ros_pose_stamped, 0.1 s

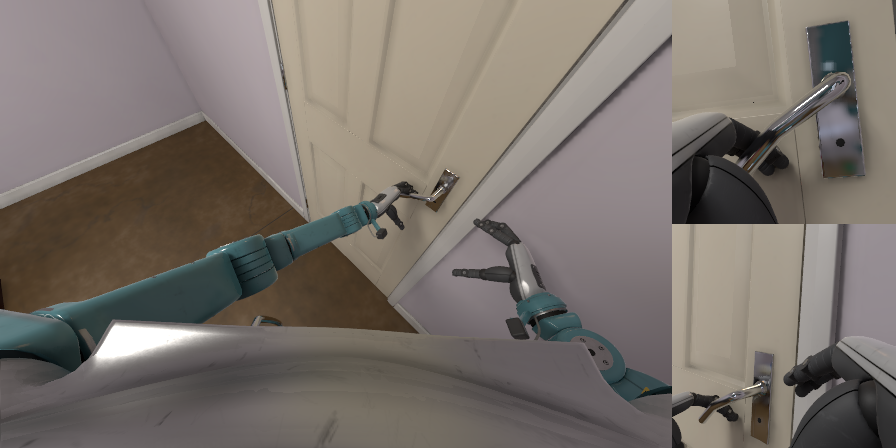R 320 -274 1047, 60 51 -62, 80 -40 45, 96, tips 15 -12 123, 21 106 124, 4 106 125. L 507 -196 930, 10 -76 -64, -83 29 -48, 96, tips 15 12 123, 21 -96 126, 5 -102 126. Camera 99 4 1484, 52 2 -85, 4 -100 0
right_pose: {position: {x: 0.3201, y: -0.2736, z: 1.0465}, orientation: {x: -0.712, y: -0.549, z: -0.437, w: 0.021}}
right_gripper: {position: 0.0960}
right_thumb: {thumb_x: 0.0150, thumb_y: -0.0120, thumb_z: 0.1231}
right_index: {index_x: 0.0212, index_y: 0.1056, index_z: 0.1243}
right_middle: {middle_x: 0.0040, middle_y: 0.1063, middle_z: 0.1253}
left_pose: {position: {x: 0.5067, y: -0.1957, z: 0.9296}, orientation: {x: 0.445, y: -0.788, z: 0.395, w: 0.157}}
left_gripper: {position: 0.0960}
left_thumb: {thumb_x: 0.0152, thumb_y: 0.0122, thumb_z: 0.1230}
left_index: {index_x: 0.0215, index_y: -0.0964, index_z: 0.1262}
left_middle: {middle_x: 0.0047, middle_y: -0.1024, middle_z: 0.1257}

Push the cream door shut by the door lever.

right_pose: {position: {x: 0.3202, y: -0.2742, z: 1.0463}, orientation: {x: -0.713, y: -0.549, z: -0.437, w: 0.022}}
left_pose: {position: {x: 0.5045, y: -0.1967, z: 0.9262}, orientation: {x: 0.444, y: -0.790, z: 0.394, w: 0.156}}
left_thumb: {thumb_x: 0.0151, thumb_y: 0.0119, thumb_z: 0.1231}
left_index: {index_x: 0.0205, index_y: -0.0904, index_z: 0.1283}
left_middle: {middle_x: 0.0047, middle_y: -0.1121, middle_z: 0.1241}
